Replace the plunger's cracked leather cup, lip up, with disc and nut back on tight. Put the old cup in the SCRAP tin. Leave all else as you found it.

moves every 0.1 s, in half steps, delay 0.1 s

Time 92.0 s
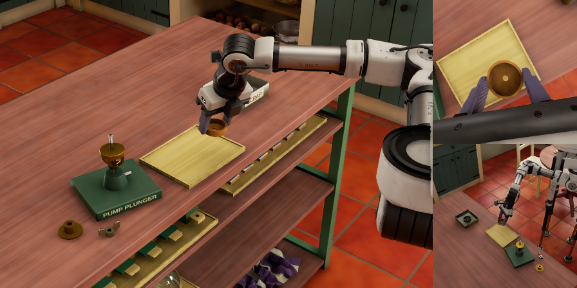C534 R500687558479593530581500558055e601636521

R454402467498484498500
R442416457500482500500
R429430447500482500500
R418450442500482500500
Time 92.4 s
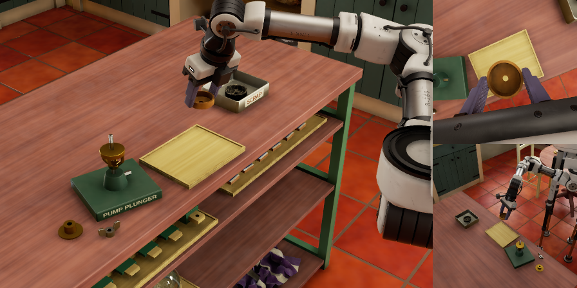C534 R491671551476593527575500566055e591627521

R410468436500482500500
R408488434500484502500
R407498434500484502500
R407506434500484502500
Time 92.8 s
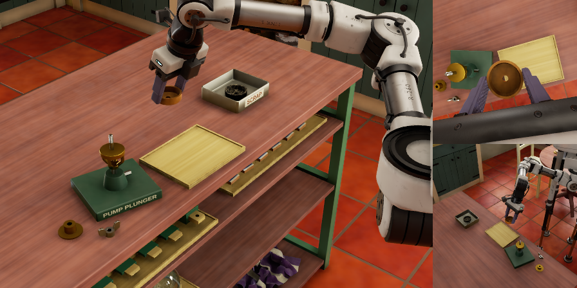C534 R470666537473593524566500575055e575624522

R408510434500484500500
R412522437502486500500
R421532446502490502500
R449538464500494502500
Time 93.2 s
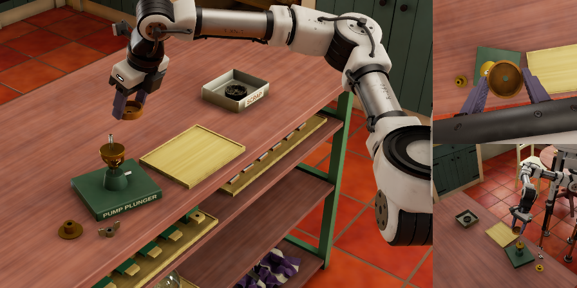C534 R454669526471593522558499581055e559625520

R476534484500496502500
R495522495
hold
hold
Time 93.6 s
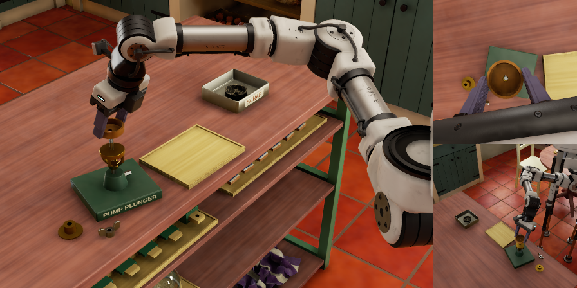C534 R449674523469593521556500583055e556628520

hold
R500502500
R502504500
R502508500
R500512500
